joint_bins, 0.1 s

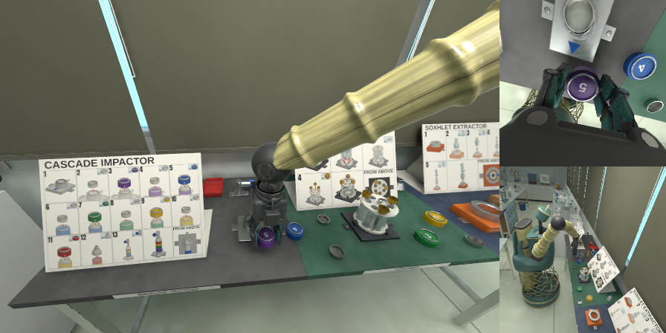R joints 154 18 49 133 -42 -50 61, 449 9 72, 0 1 -100, 23 -97 -1, 53. Torso joints 399. Base. Camera 139 11 472, 85 12 -51, 14 -99 0

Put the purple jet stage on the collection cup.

124 125 130 117 130 122 124 103 128 128 128 128
